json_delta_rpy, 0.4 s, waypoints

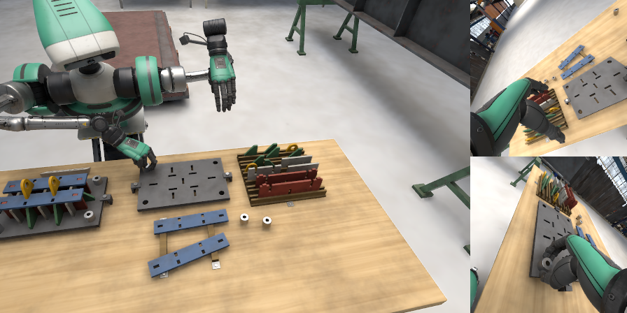R 356 148 40, 3 6 -100, 38 92 7, 27, tips 16 24 124, 24 66 126, 6 66 126, -10 43 56, -22 42 51. L 343 424 290, 0 0 -100, -100 0 0, 96, tips 15 12 123, 21 -106 124, 4 -106 125, -13 -107 122, -28 -104 102. Base. Camera 1152 257 794, -70 21 -68, 25 97 4

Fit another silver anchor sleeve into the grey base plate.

{"right": {"position": {"x": 0.2, "y": 0.1, "z": 29.9}, "grip": 0.45, "thumb": {"thumb_x": 0.0, "thumb_y": -6.7, "thumb_z": 0.5}, "index": {"index_x": -1.0, "index_y": 9.9, "index_z": -0.9}, "middle": {"middle_x": 0.0, "middle_y": 9.5, "middle_z": -0.1}, "ring": {"ring_x": 0.1, "ring_y": -2.1, "ring_z": 5.7}, "little": {"little_x": 0.8, "little_y": -3.1, "little_z": 5.9}}, "left": {"position": {"x": 0.1, "y": -0.1, "z": -0.2}}}
